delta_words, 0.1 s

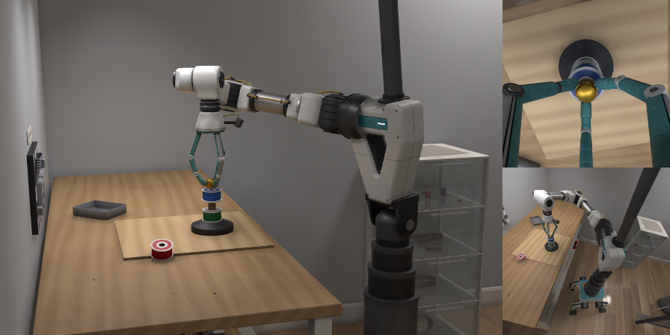R -116 386 1855, 0 100 0, -46 0 -89, 25, tips 0 -18 199, 16 10 200, -17 10 200. Base. Camera 538, 0 18 98, 100 1 0

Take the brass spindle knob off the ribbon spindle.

R up 19 near 23 cw 4 close 15t500508498i490494497m511493497
